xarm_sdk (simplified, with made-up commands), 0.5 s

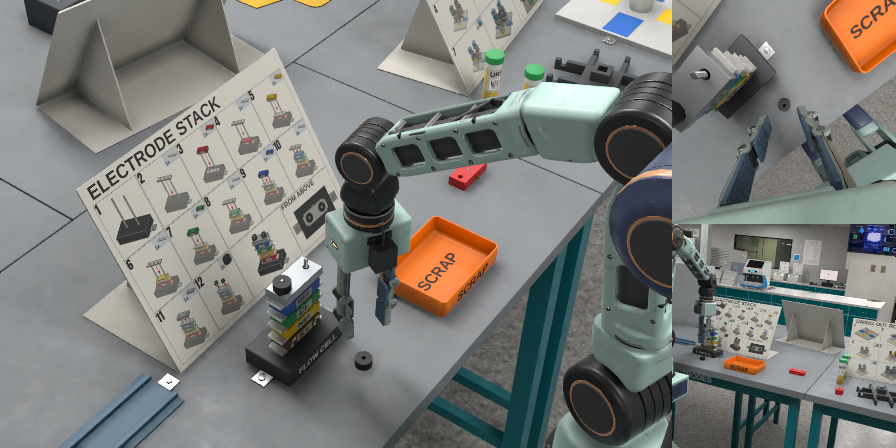R 385 22 100, 0 0 -100, -46 -89 0, 44. Base. Camera -180 880 1182, 43 -61 -67, -81 -59 1
arm.set_servo_cartesian([384.9, 22.2, 99.7, 179.9, -0.2, -27.2])
arm.set_gripper_position(269)
base.move(0.0, 0.0, 0.0)

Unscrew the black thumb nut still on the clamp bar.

arm.set_servo_cartesian([399.8, 32.0, 185.7, 180.1, 0.1, -77.9])
base.move(0.0, 0.1, 0.0)
